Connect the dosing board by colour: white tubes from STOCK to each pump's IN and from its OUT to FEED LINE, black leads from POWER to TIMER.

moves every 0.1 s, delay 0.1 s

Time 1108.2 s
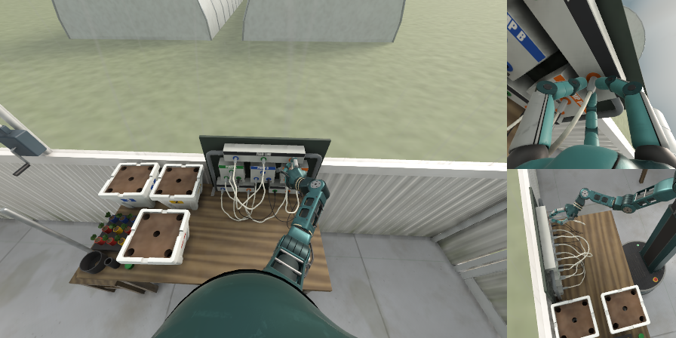C548 R547655400504523597587451508017t500482651i514508651m485508651e526631289

R500488483495500500500t500498501i503502501m498501501
R500481477490500500500i503502502
R502482469487501501500t500498501
R504492461487503501500m499501501
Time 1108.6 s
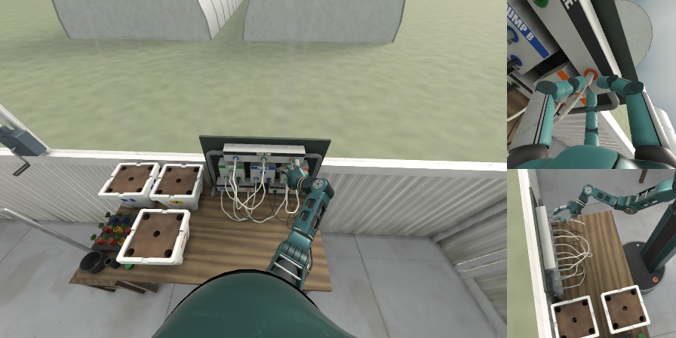C548 R547650393504531595587452512021t500481652i516509651m484509652e525634285

R506505457488503501500
R507516456491504501500
R507522456493505501500
R506525457493505500500
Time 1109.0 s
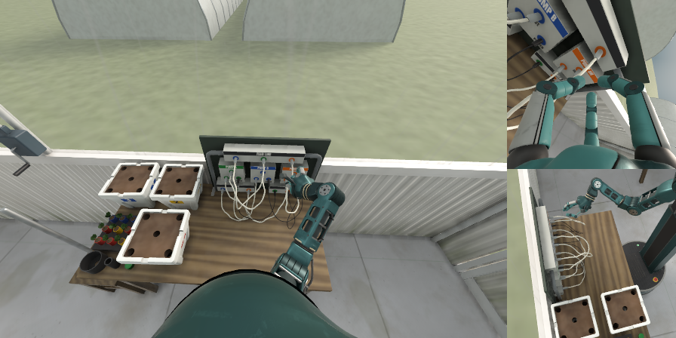C548 R549652374508547588588456515024t500480652i517510653m482510653e523639276

R506526459493506500500
R506527459492506501500
R506527459492506501500
R506527460492507502500
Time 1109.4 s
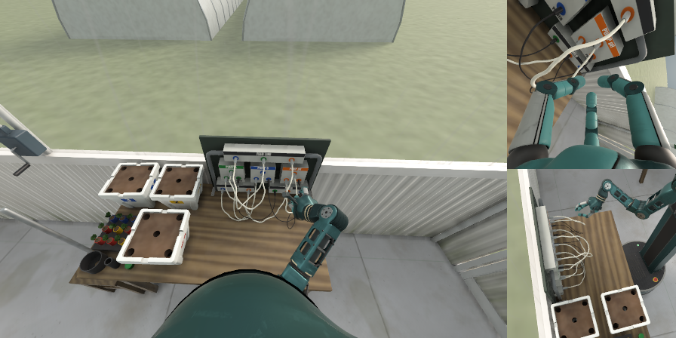C548 R552663355515556581590458513024t500480653i517510653m482510653e518645264

R506529460491507502500
R506529460492506502500
R506529460492506502500
R505528460492506503500
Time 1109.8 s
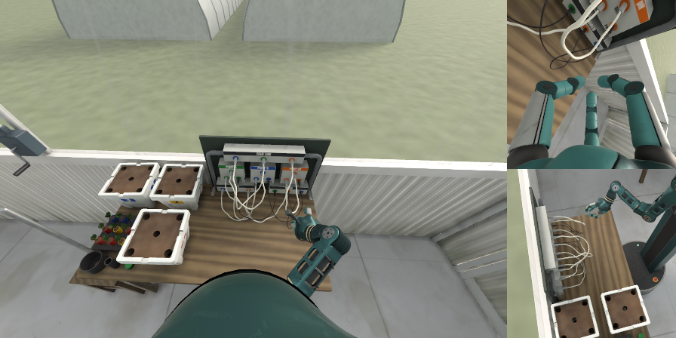C548 R555676337521566572592462508024t500480653i517510653m482510653e512648255

R505526463492506503500
R504524468493505502500
R503519475495504502500
R502513483497503501500
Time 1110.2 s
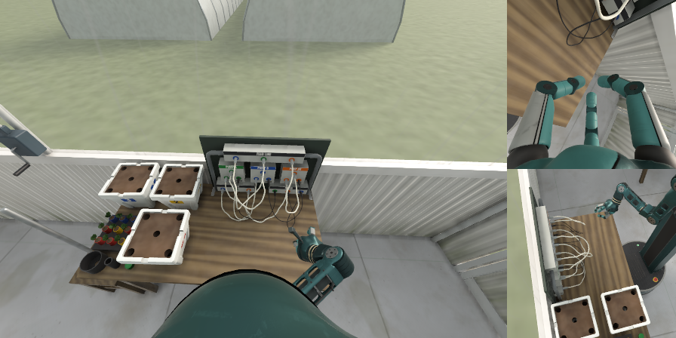C548 R557688321523574563594466505024t500480653i517510653m482510653e507649249

R501507491498502501500
R501503497
hold
hold
